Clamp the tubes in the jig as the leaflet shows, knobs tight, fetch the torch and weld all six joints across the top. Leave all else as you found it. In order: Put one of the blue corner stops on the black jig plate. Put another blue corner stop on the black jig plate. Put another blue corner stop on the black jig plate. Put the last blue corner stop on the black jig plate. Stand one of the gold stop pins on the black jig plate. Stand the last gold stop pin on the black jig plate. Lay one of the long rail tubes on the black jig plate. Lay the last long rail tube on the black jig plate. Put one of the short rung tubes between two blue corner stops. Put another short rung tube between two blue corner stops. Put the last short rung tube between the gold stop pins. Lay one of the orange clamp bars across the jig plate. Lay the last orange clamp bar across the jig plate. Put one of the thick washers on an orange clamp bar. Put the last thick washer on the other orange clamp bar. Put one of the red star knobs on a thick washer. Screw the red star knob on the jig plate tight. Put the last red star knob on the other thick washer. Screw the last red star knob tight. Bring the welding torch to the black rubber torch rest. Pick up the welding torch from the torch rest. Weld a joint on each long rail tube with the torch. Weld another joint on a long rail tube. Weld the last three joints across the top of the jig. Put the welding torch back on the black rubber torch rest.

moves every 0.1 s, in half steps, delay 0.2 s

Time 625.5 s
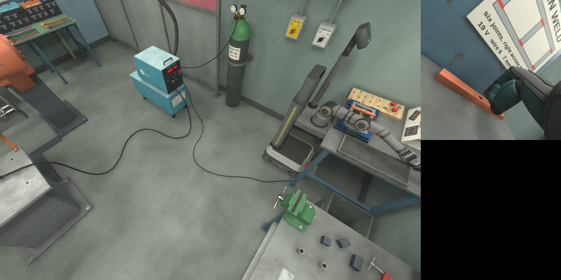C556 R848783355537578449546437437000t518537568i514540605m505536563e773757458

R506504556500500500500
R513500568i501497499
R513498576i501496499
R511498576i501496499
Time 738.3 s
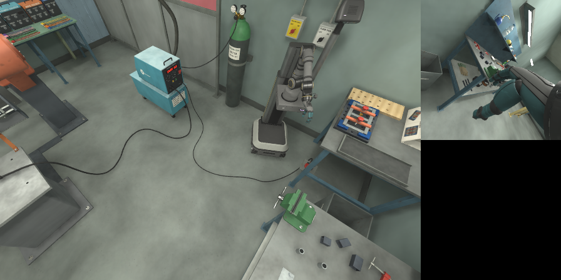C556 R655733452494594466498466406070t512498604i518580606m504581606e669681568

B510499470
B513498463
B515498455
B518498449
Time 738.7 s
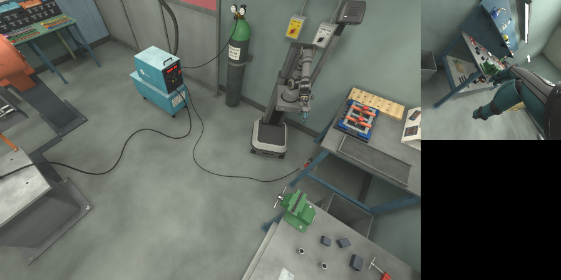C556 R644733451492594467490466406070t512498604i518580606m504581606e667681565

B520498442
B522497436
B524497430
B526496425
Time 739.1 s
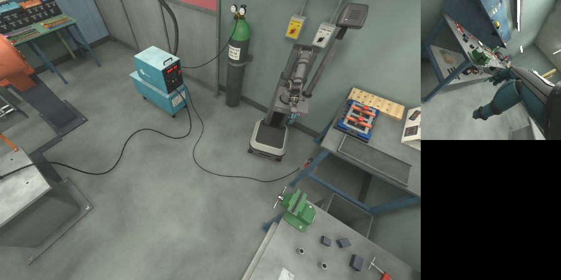C556 R625733450487594468478466408070t512498604i518580606m504581606e664681560

B527496421
B528496417
B529496414
B530495412
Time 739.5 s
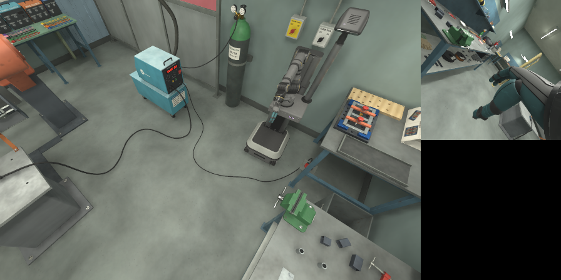C556 R590733455480594472456466417070t512498604i518580606m504581606e654681552

B531495411
B531495410
B531495410
B531495411
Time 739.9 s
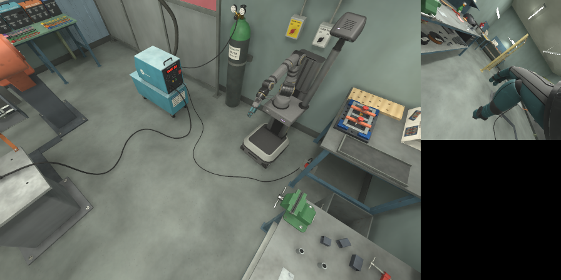C556 R558733469474594478437466430070t512498604i518580606m504581606e644681547

B530496412
B529496414
B528496417
B528496421
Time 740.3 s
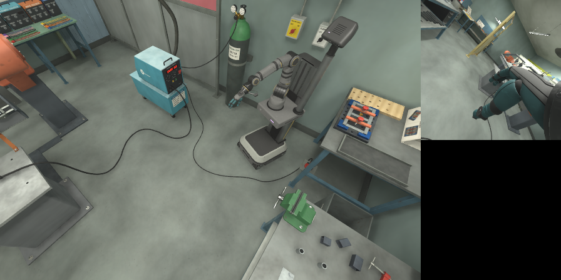C556 R532733487470594485423466445070t512498604i518580606m504581606e635681545

B526496425
B524496430
B522497435
B520498441
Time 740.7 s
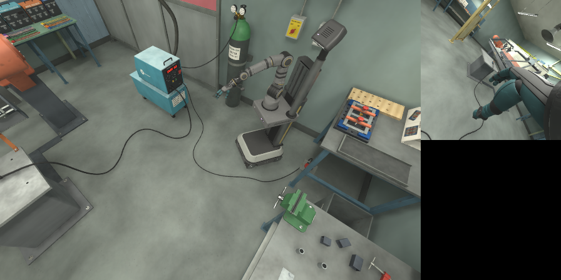C556 R512733511467594492413466464070t512498604i518580606m504581606e624681545

B518498447
B516498455
B514498462
B511499469
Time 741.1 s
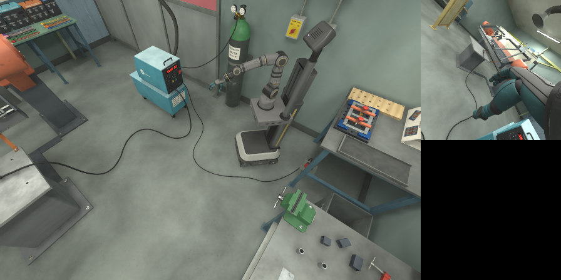C556 R499733533466594497408466479070t512498604i518580606m504581606e615681547

B508499477
B505500485
hold
hold
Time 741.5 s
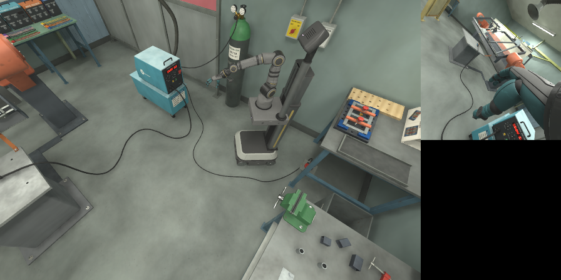C556 R495733541466594500407466486070t512498604i518580606m504581606e612681548

hold
hold
hold
B501501500
B503503499
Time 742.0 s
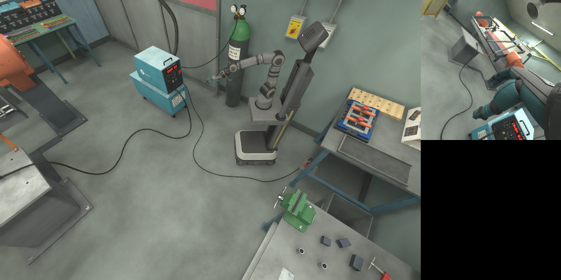C556 R495733542466594500407466486070t512498604i518580606m504581606e611681548

B506506498
B510509497
B514513497
B517517496
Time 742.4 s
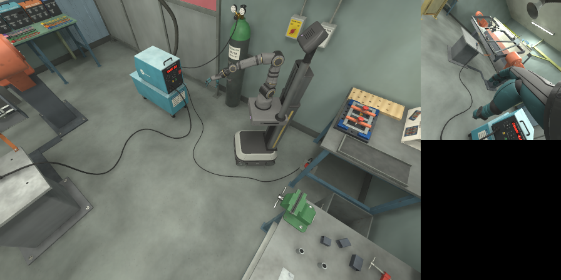C556 R493733541466594500407466487070t512498604i518580606m504581606e609681546

B521520495
B524523493
B528526493
B531529492
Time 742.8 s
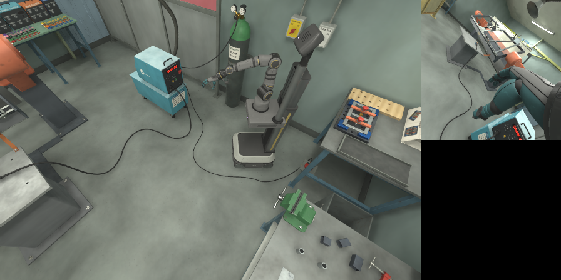C556 R487733536466594500407466488070t512498604i518580606m504581606e604681541

B534532491
B537535490
B540538490
B543541489
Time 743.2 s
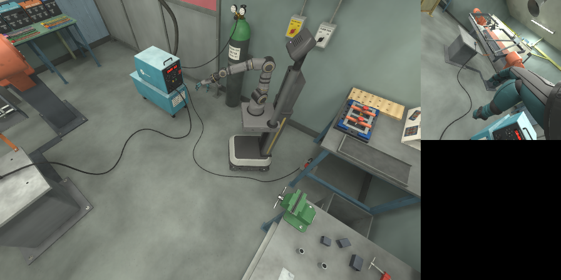C556 R473733527466594501406466490070t512498604i518580606m504581606e592681530

B545543489
B548545488
B550547487
B552549487
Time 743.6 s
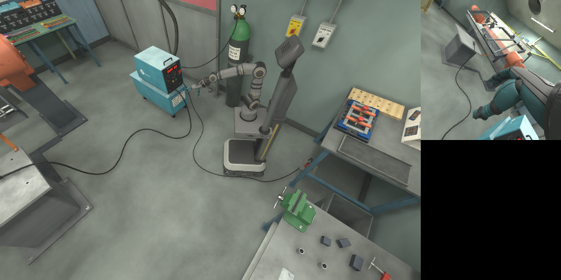C556 R453733513466594502406466493070t512498604i518580606m504581606e569681510

B553550487
B555551486
B556552485
B557554485
